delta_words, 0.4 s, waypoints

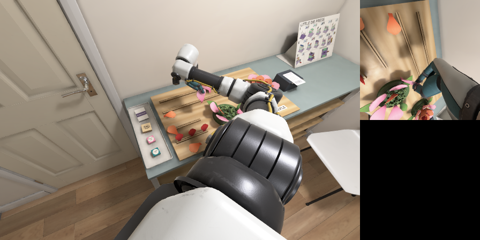R 104 530 589, 69 72 -14, -48 58 66, 0, tips 19 29 124, 19 41 122, 7 45 63, -10 43 56, -22 42 51. Base. Head -53 53. Camera 691, 0 80 60, 100 0 0

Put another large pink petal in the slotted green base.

R right 90 down 25 away 9 tipnear 1 ccw 6 tipright 15t500506499i500496498m500500500r500500500l500500500 B500500500
